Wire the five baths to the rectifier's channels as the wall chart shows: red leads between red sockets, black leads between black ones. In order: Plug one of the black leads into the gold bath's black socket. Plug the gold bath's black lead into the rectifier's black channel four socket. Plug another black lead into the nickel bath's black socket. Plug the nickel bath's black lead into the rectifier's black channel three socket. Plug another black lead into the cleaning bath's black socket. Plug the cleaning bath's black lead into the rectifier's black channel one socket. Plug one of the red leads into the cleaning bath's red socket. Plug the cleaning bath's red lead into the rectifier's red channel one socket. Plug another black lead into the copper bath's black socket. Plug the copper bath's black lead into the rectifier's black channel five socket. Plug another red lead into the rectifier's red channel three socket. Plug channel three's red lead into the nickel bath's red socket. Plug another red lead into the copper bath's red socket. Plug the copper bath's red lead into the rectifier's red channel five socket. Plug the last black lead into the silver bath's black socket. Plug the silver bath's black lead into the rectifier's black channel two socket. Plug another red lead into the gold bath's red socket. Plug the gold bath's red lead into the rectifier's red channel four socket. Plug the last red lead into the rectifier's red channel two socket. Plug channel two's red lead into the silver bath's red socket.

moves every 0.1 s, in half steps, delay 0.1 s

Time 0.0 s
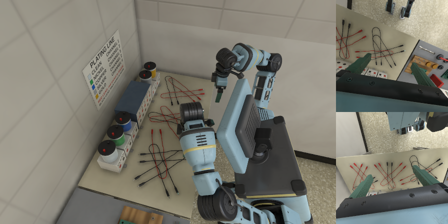C551 R565686430500600500487500401110e631657458 L519691355500600500487500401110e538666288

hold
R500496500e494502510 L500496500e495504503
R502484499e484502526 L502482499e486506507
R503468501e479494530 L503468501e484498508
R503456501501500502500e481482525 L503456501e490486512
R502446499e484472517 L502446499501500502500e500470513
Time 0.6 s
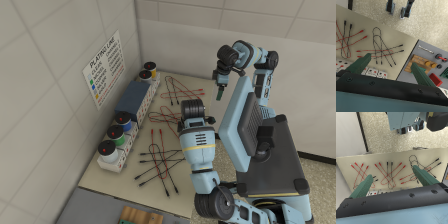C551 R565680431499600500487500401110e628656463 L520685355500600501487501401110e535665290

R502450499e489468510 L502450499e505462506
R502458499e495466507 L502456499e508458503
R502460499498500501500e497464508 L500460500e508458503
R500456500e498460505 L500456500e511456504
R501458502e500460504 L503458501e511456504
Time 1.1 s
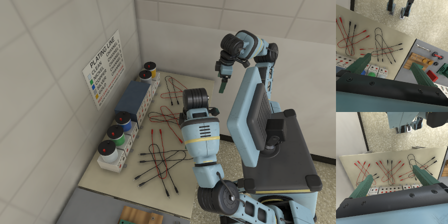C551 R565667430499600499487499401110e626646465 L520672355499600501487501401110e538654291

R502460499e499458503 L502458499e511458504
R502462499e501458502 L500460500e510460502
R498462501e501456502 L500462500e511460504
R496466502e499456503 L498470501e510462502
R494478501e500458504 L494480501e509468500
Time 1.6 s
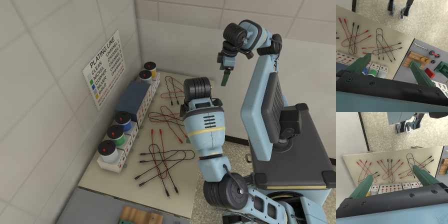C551 R566656431499600499487499401110e626634466 L521661355499600501487501401110e541643291

R493494499501500497500e494478505 L492498502499500498500e503486501
R496504500 L494506501
hold
hold
hold
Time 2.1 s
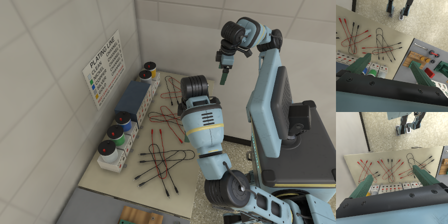C551 R564656431500600500487500401110e625632467 L519661355500600500487500401110e541642291

hold
B505497497
R498498501 B514490490
B526481481
B535473475
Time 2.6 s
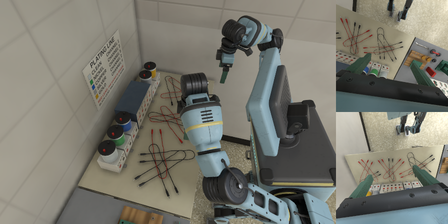C551 R562655438500600500483500401110e624632471 L514661365500600501483501401110e535642298

B540469471
B542468470
L503498498 B539471471
B533476476
B524483483
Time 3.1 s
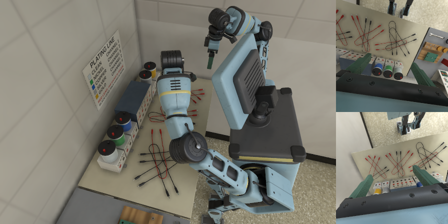C551 R553656464500600500473500404110e619632490 L498661396500600500473500404110e512642327

B512491491
hold
hold
hold
hold
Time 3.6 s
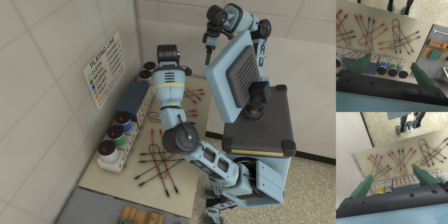C551 R554655465500600500473500404110e619632492 L498661397500600501472501404110e510641331

hold
hold
hold
hold
hold
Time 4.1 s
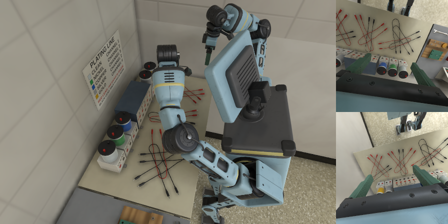C551 R554655465500600500473500404110e619632492 L498661398500600501472500404110e509642331

hold
hold
L501500502502498499500
L502502503505498497500
L505504507508496494500
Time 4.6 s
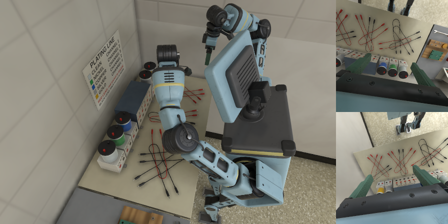C551 R553655466500600500473500404110e618632492 L498661399502600503473503404110e509642331

L507504510511492492500e495500489
L509504513514490488500e497496485
L511504516517488486500e493502480
L514504517519486482500e489506481
L515502519521484478500e489508474
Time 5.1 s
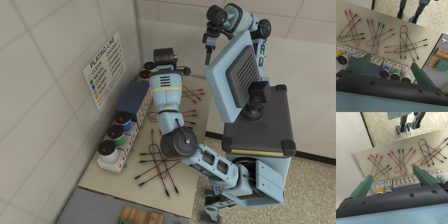C551 R553655466500600500473500404110e618632492 L501662403514597518486520403110e507643327

L518498522523480474500e489506474
L519494523524476471500e488510469
L522488524525474466500e487512468
L522482524526472460500e488512462
L519476523525468456500e490510458
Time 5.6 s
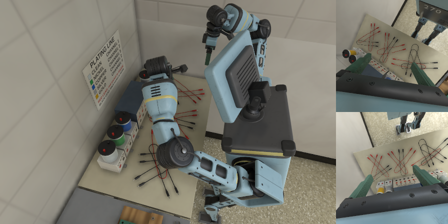C551 R553655466500600500473500404110e618632492 L507659409534582545519541411110e504645318

L518468522523464450500e491512455
L511462519524462444500e488518452
L503456518523460438500e490518454
L493448515522458434500e491518452
L482444510520458427500e493520449
